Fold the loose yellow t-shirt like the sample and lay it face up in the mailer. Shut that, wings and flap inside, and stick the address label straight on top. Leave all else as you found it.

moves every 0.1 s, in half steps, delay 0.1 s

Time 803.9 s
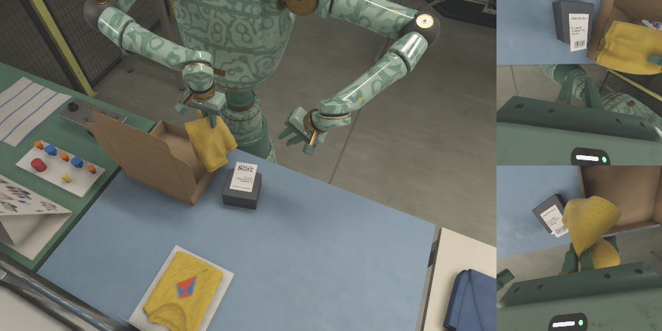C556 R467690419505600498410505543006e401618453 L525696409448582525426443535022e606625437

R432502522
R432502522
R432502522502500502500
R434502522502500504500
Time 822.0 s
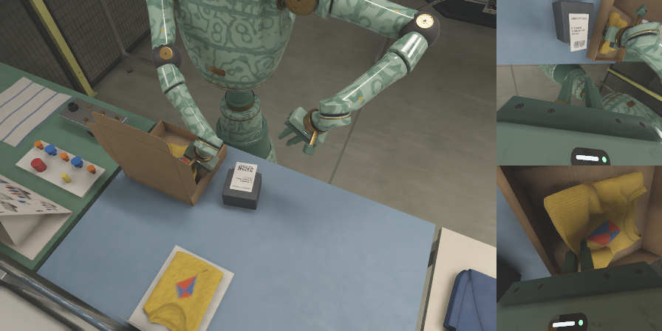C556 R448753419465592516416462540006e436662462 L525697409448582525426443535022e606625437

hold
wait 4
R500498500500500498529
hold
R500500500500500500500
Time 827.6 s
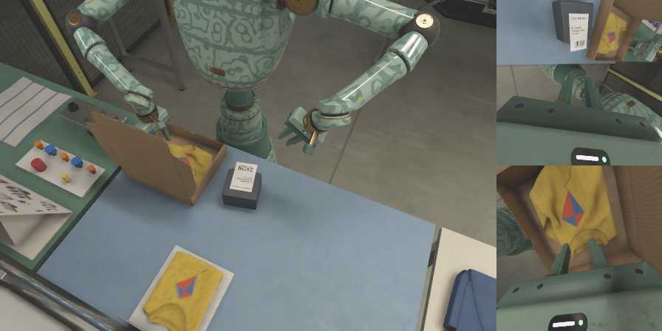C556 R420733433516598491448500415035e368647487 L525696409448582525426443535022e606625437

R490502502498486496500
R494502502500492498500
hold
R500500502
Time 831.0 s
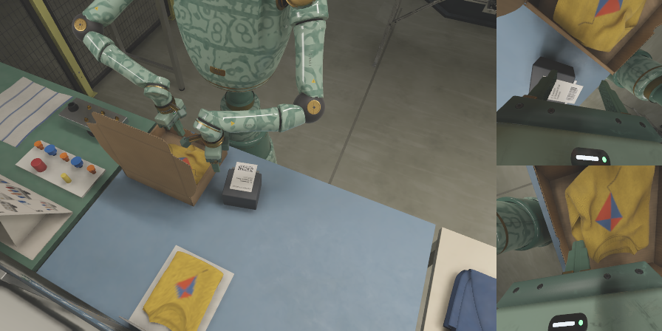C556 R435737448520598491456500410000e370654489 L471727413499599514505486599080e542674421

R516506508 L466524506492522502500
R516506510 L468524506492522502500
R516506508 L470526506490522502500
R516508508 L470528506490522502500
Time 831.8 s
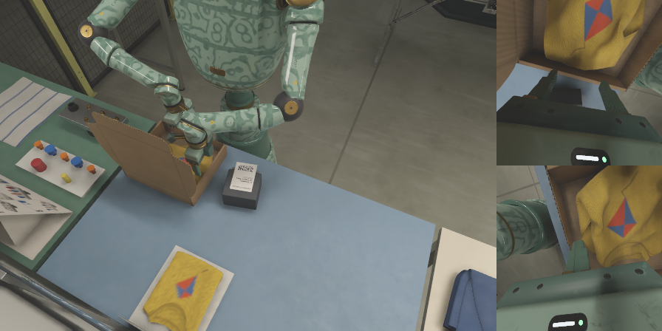C556 R441740451520598491456500410000e373658488 L457739415500600503537497593080e528678426

R508504502 L490510502496508500500
R504500502 L496504502
hold
hold
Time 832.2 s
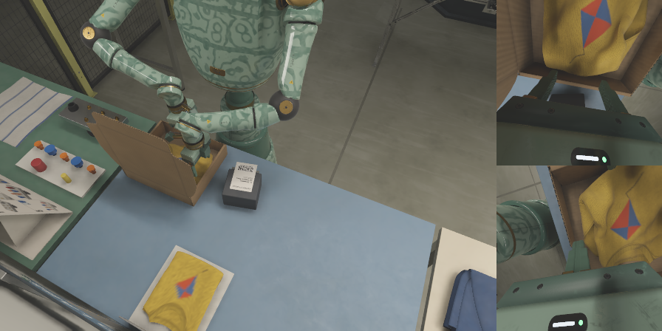C556 R443741452520598491456500410000e374659488 L455741416500600500543500590080e526678427

L500500500
R500500500 L500500500500502500471
R500506500500498502500 L498504496
R500512500 L498508492
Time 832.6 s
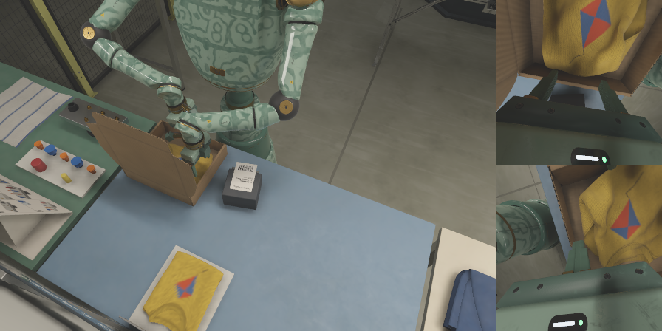C556 R443741451520598491457500410000e374659488 L455741416500600500543500590062e526678427

R500520502 L496514488
R500526502 L496518488
R498528502 L496522490
R498528500 L498522492
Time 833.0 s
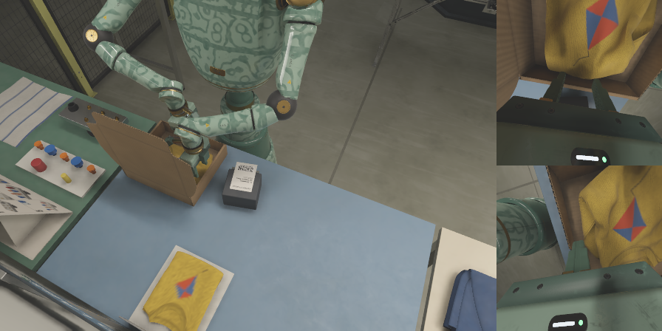C556 R443747452519598491457500410000e376662488 L454746413500600500544500590051e523678428

R500528502 L500524496
R500528502 L500526498
R498526502 L500526500
R498528500 L500528500
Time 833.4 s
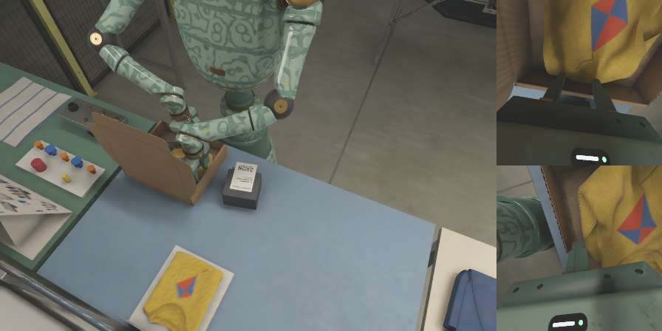C556 R443753452519598491457500410000e377664489 L453751412500600500544500590051e522679429

R500528500 L500528500
R500526502500500502500 L500528500
R500522502 L500524500
R500516500 L502518502
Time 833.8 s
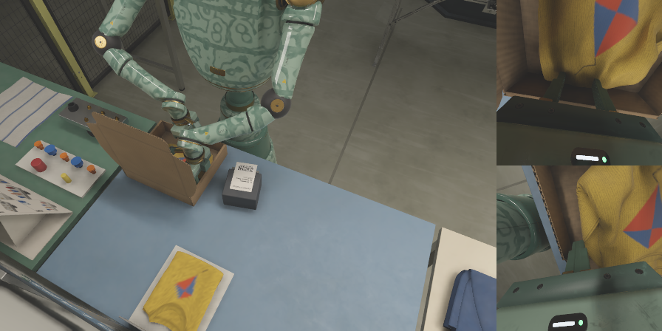C556 R442759452518598491457500410000e380667489 L453757412500600500543500590051e520679431

hold
hold
L500500500
hold
hold
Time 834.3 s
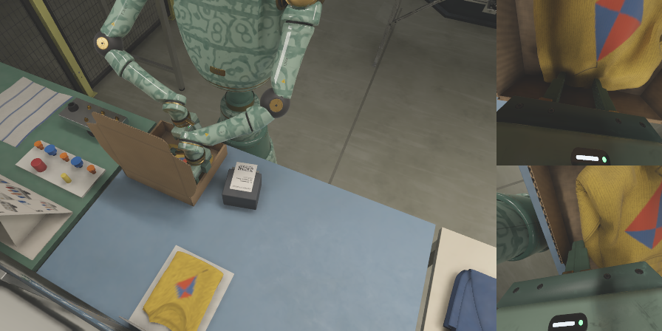C556 R442760452518598491457500410000e381668490 L453758412500600500543500590051e519680431

L498500502
R498500502 L496502504
L492502504
R498500502 L490500506
L490500506
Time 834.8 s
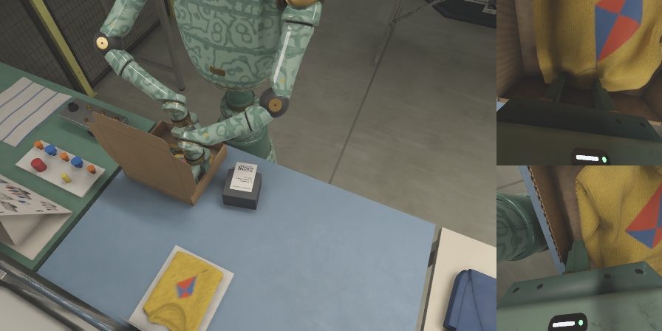C556 R442760452518598491457500410000e381668490 L452759413500600500543500590051e517680432

R498500500500502498500 L490502506
R496500500 L490502506500500502500
R496500500498500500500 L490502506
R496498498494500502500 L492502506
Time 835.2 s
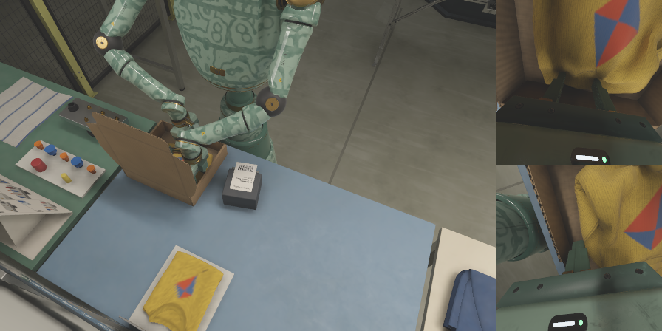C556 R441760452519598491457500410000e380668490 L450759414499600500543500590051e516680433

R496498496490500504500 L494500504
R494498492490500506500
R492500490490500506500 L498502500
R490500488490500504500
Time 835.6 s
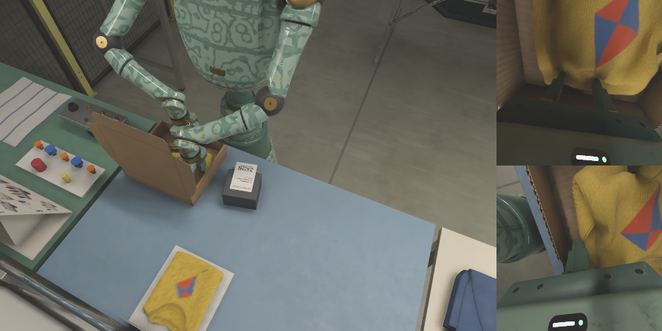C556 R440760451516598486457494410000e380669492 L449759414499600500543501590051e515680433

R490500488488500504500
R492498488488500506500 L500500502
R494498488490500506500
R494500488490500504500
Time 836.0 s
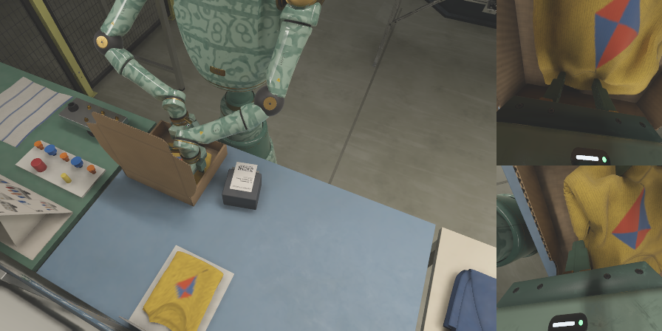C556 R438760448512597477457484411000e379670494 L449759414499600500543501590051e515680433

R494500488490500504500
R494498490488500506500e502502502
R496498490488500506500
R496498490490500504500
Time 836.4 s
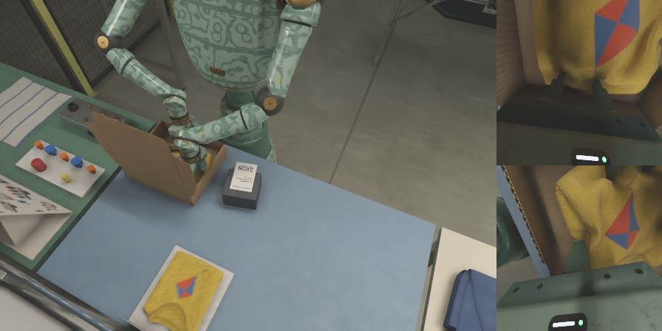C556 R437760446509595470458476412000e380670495 L449759414499600500543501590051e515679433

R496500492492500504500
R496500494494500504500
R498500494496500502500
hold
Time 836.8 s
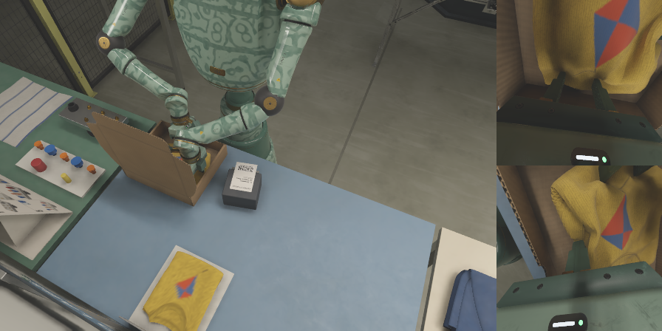C556 R436760444506593464459470414000e380671495 L449759414499600500543501590051e515679433

hold
hold
R502498504 L500496500
R504498508502500498500 L500492500
R504494510506500498500 L500486500
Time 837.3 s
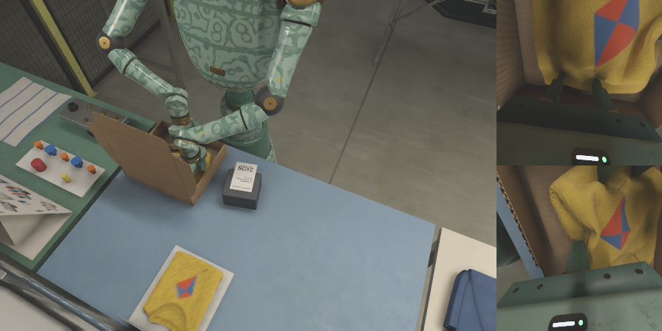C556 R436760444506593464459469414000e380671496 L449759414499600500543501590051e515679433

R504490512508500498500 L502480500
R504486512508500496500 L502474500
R502482510508500496500 L502472500
R496474508510500496500 L500470498500500498500
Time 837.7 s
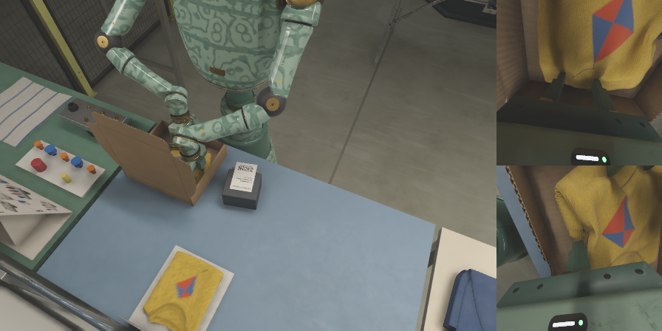C556 R437757446508595469458475413000e378669495 L449754414499600500543500590051e517679432

R490466506510500496500 L502470498
R488458506510500494500 L502468498502500502500
R486454506512500494500 L502468498504498506500
R482454506512500494500 L502470498504500508500
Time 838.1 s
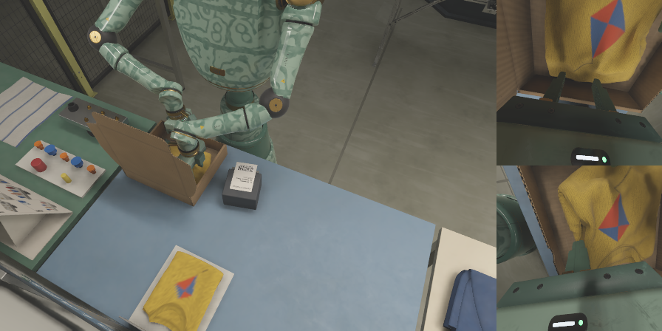C556 R435749448512596476457483411000e373663494 L449747414498600501543500590051e520678429

R478456504510500494500 L504470498504500508500
R476460500508500494500 L506468496504500508500
R472462498506500492500 L508468496504500508500
R466464494504500490500 L510468494504500508500
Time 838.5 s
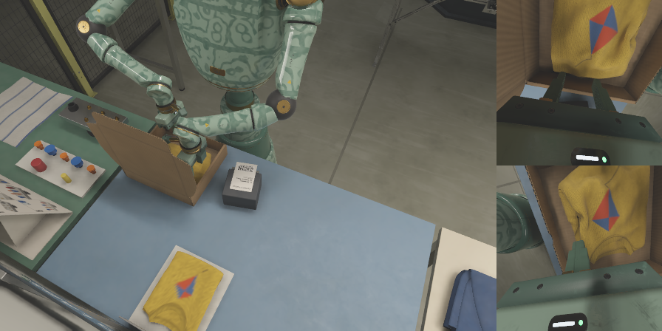C556 R430740448516597482457491410000e367655496 L450741413492600503543500590051e526678427

R460464490502500492500 L510466494506500508500
R454466486504500492500 L512466492506500508500
R450468484504500490500 L512468490504500508500
R452472484502500490500 L512470492504500508500
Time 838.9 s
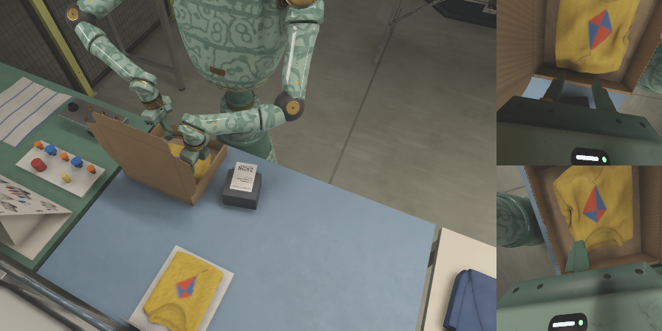C556 R422733446522596484456495410000e362649499 L452734412487599507543500590051e530677425

R454476484502500492500 L512474494504500506500
R464482488 L508478494502500504500
R476488492502500498500 L506486496502500504500
R486494496 L504492498
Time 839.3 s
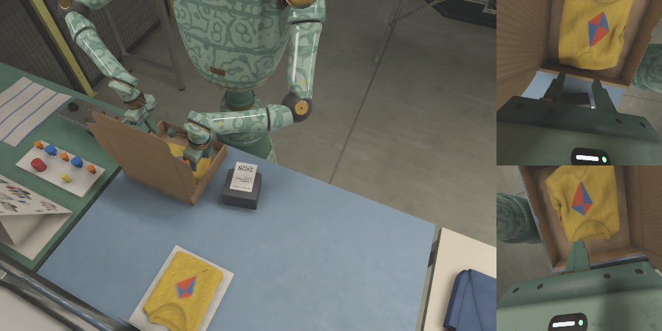C556 R413728443527595486456499410000e359644502 L455729410482598509543500590051e535676423

hold
hold
hold
R494494502500500498530 L504494500500500500480
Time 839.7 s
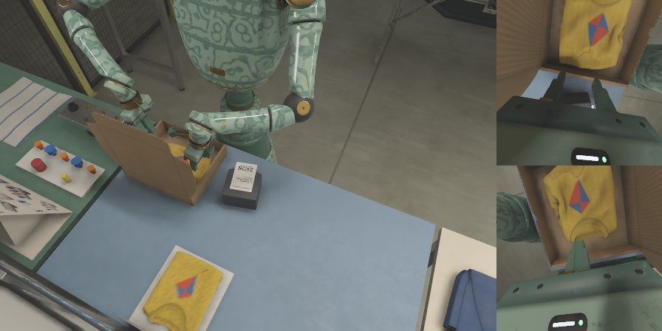C556 R411728443527595486456500410000e358643502 L455728410481598509543500590051e536676423

R484488504 L508488498500500502500
R470480504498500498500 L510480494502500504500
R460474506498500496500 L514474492504500506500
R454468504498500496500e484472530 L516466490504500508500
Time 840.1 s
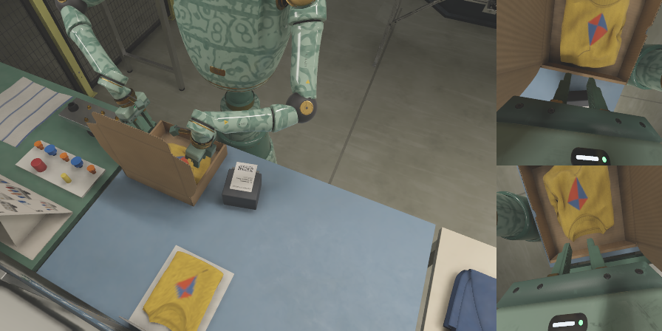C556 R405724443529594485456500410030e356640507 L457724409478597511543500590031e539674422

R450464504498498496500e484470530 L518464490504500510500
R450460502498498494500 L518462486504500510500
R450460498498500494500 L518460486504500508500
R452460496498500496500 L516458486504500508500e522488494
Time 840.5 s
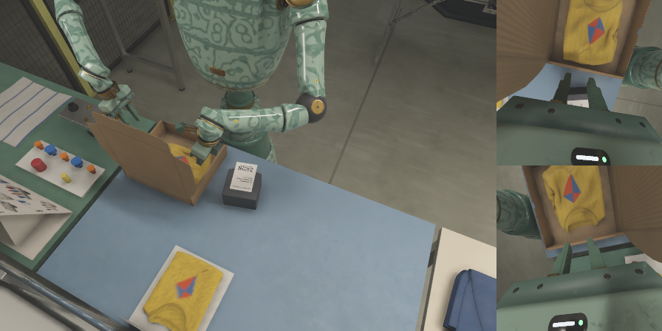C556 R395716444532593484457500410030e354635512 L460717406472595513543500590031e544673420

R456460494498500496500 L516460486506500508500
R460458492498500494500 L514458486506500508500
R462458490 L512456484504500508500
R464456486498500496500 L512456482504500508500
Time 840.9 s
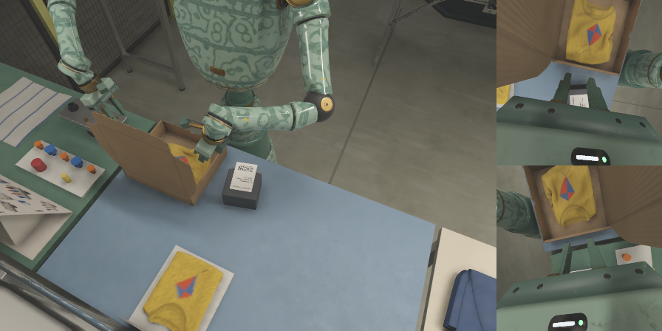C556 R386708442536592483457500410030e352631517 L464708403467593516543500590031e549670418

R466454484498500494500 L510454480504500510500
R468448482498500492500 L508448474504500508500
R468444480496500492500 L506442468504500508500
R468444476496500492500 L502444460504500508500
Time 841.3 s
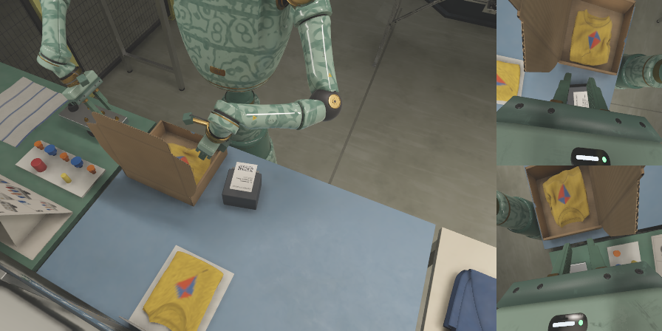C556 R377695438541589481457500410030e351627518 L466695397460590519543500590031e553663414

R470448476498500492500 L498448458504502508500
R476460472496500494500 L492460458504500506500
R480474468496500494500 L488472462502500506500
R482486466 L486486466502500504500e474496492
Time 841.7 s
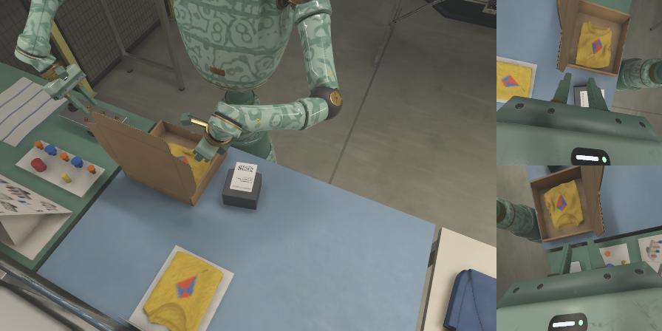C556 R372687433545587479457500410030e351626516 L465687389456587521543500590031e551659411

R484492466 L484494466
R488496468e506494466 L484496470
R490498470 L484496474
R494500478 L488498480
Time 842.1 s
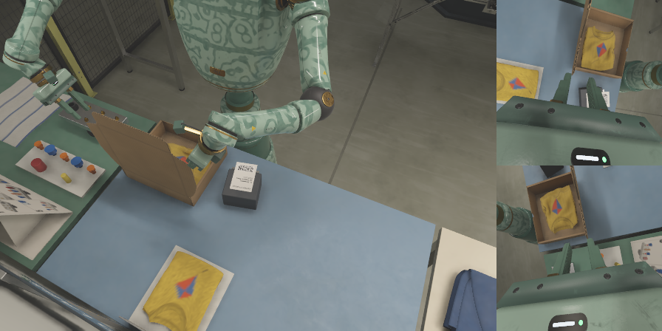C556 R369686425546586479457500410030e353625507 L461686381455587522543499590031e544657408

R496500486 L492500488
R498498492 L496500496
R500498498
hold
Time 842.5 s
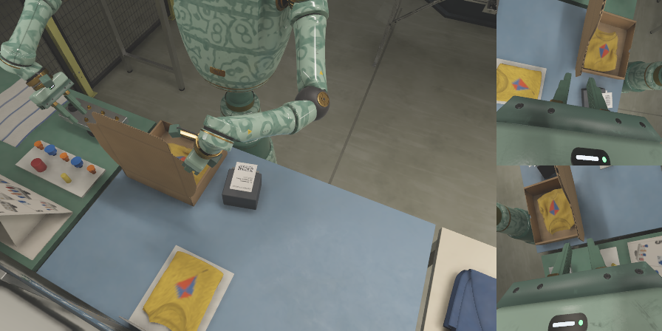C556 R368686423546586479457500410030e354626505 L460686380455587522543500590031e542657408

hold
R504508500 L496508502
R508518496 L492518504
R514528494 L486528508
R518534492 L480534510
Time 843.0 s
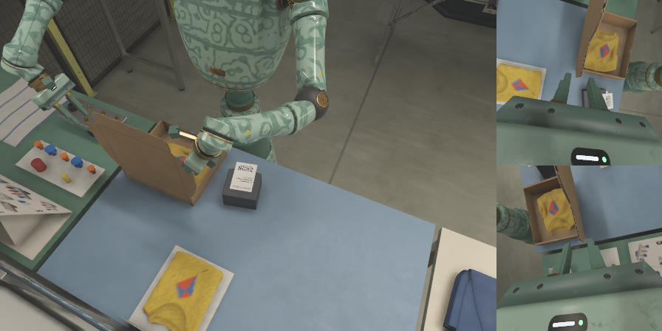C556 R369688422546586478457500410030e354627504 L459688380455587522543500590031e541658408

R520538492 L480538510
R520538492 L480540510
R520538492 L480540512
R518538492 L480538510
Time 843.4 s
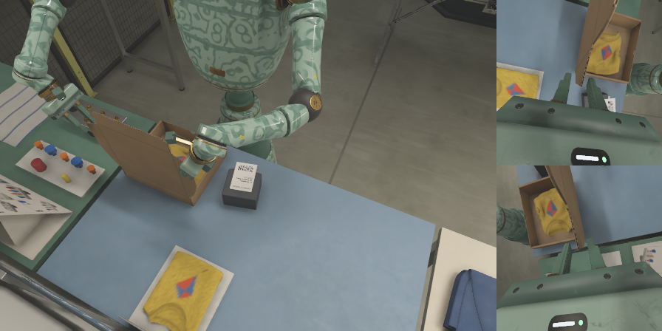C556 R374697420546586479457500410030e356632501 L454697382455587522543500590031e537663411

R514530494500500502500 L484530508
R512520496 L490522506
R508510498 L496510504
L500502502
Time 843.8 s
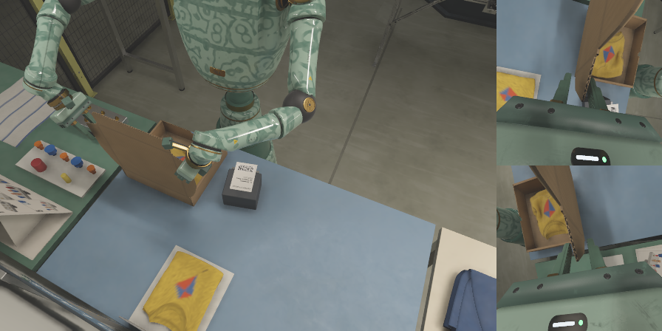C556 R376703419545587479457500410030e357634499 L451703383455587522543500590031e534665413

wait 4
R500498502 L500498502
hold
R500498502
hold
hold
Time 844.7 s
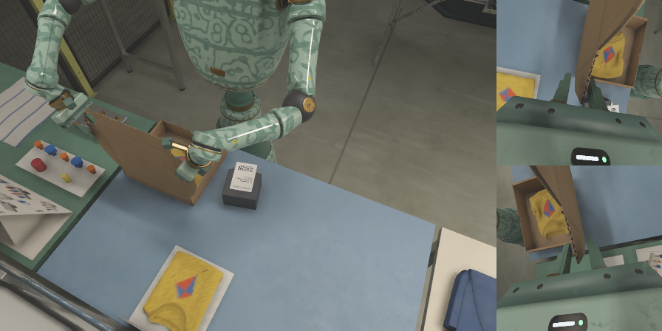C556 R376703419545587479457500410030e357634500 L451703384455587522543500590031e534665413

R500500500500500500479 L502498500500500500479
hold
hold
R502498502
R502498502500504500500 L500500502498498500500
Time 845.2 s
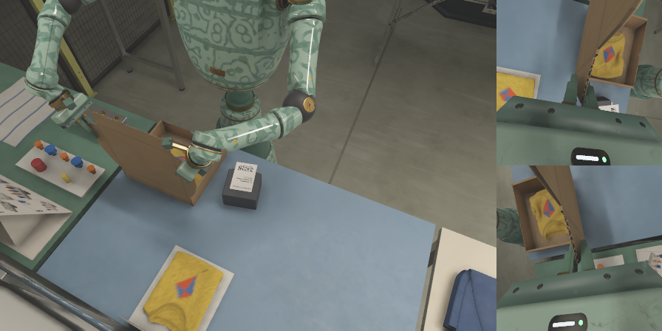C556 R376703419545587479457500410008e357634499 L451703384455587522543500590009e535665413

R502498502500508500500 L500500504498494502500
R502500502500512500500 L502500504500488502500
R502500504500518500500 L502498504500482500500
R504500506500524500500 L502498506500476500500
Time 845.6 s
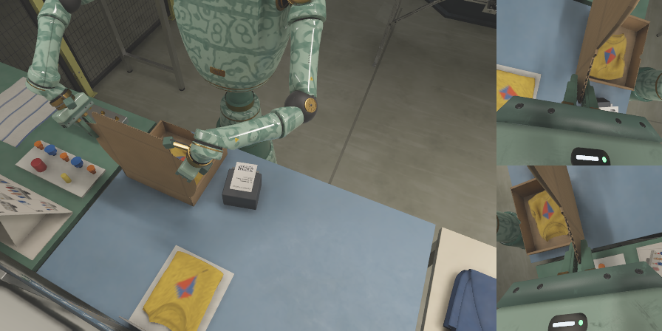C556 R377703419544587476451500413008e356634502 L451703384453587518537501593009e537666414

R504500506500528500500e492488524 L502498508500472500500
R504498506500530500500 L502500508500470500500e518516516
R506498506500530500500 L502500508500470502497
R506500506500530500500 L500500508500470502500
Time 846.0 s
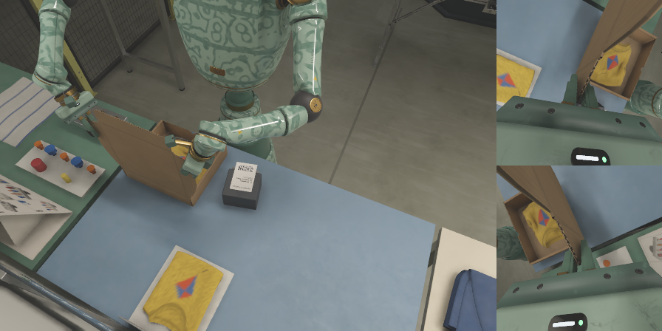C556 R377703420538587468436500423009e354632506 L451703385451587509520501598010e540668416

R506498506500530500500 L500498506500468500500
R506498506500530500500 L500500508500468500503
R508498504500532500500 L498500508500468500500
R508500502500532500500 L498498508500470500500
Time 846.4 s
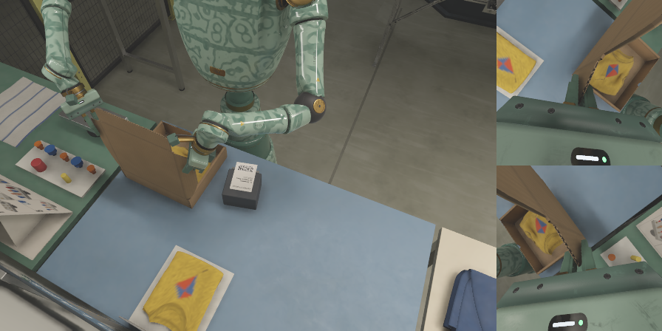C556 R378703421530587461420500439010e353630510 L451703387450586498497500600008e543671418

R508500502500530500500e498486502 L496498508500470500500
R508498502498532502500 L496500508498468500500
R510498502498532502500 L494500510498468502500
R510498500500530500500 L494498510500470502500
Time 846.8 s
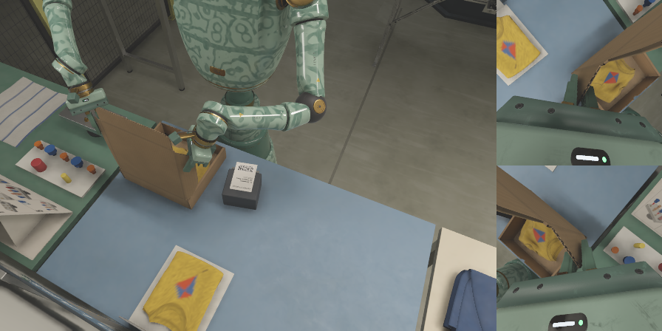C556 R380703422520587455409500460010e352628512 L451703388452587487474500597009e544673420

R508500500500530500500 L494498510500470500496
R508500500500532500500 L494500508500468500500
R506500500500532502500 L494500506500468500504
R506500500500524502500 L496498506500476500500
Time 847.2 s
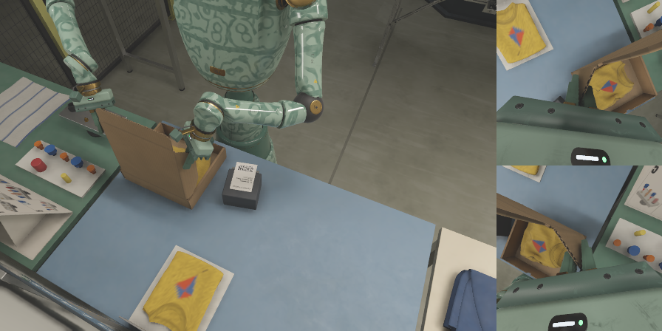C556 R381703422509587451401501484010e353628511 L450703389456586475450500587006e541676423

R504498500498512500500 L498500506
L498500504500498500497
hold
L500500500500500500503
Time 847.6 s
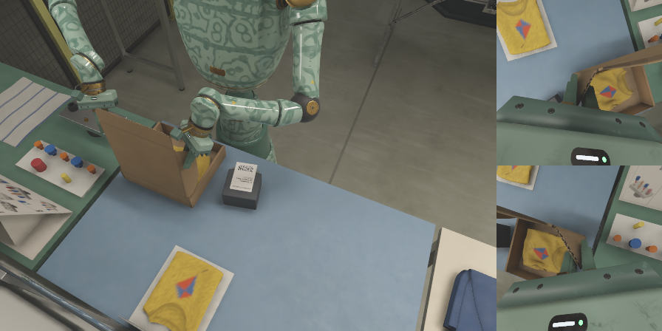C556 R382703422505586450400501492009e353628511 L450703390458586472444500583006e540676424

hold
hold
hold
R500500500500500500500
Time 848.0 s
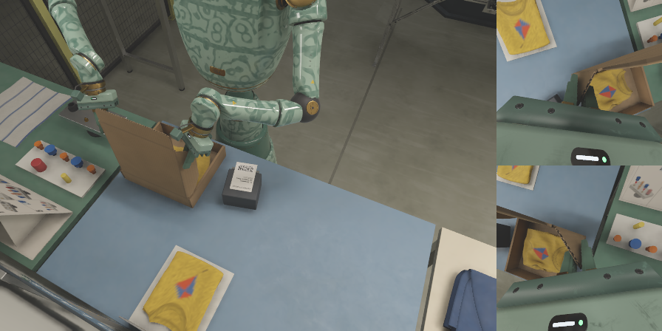C556 R382703422505586450400501492009e353628511 L450703390458586472444500583009e540676424

hold
R500498500500504500500 L500500502500498500500
R502498500500508502500 L500500502500492498500
R502498500500514502500 L498500504500486498500
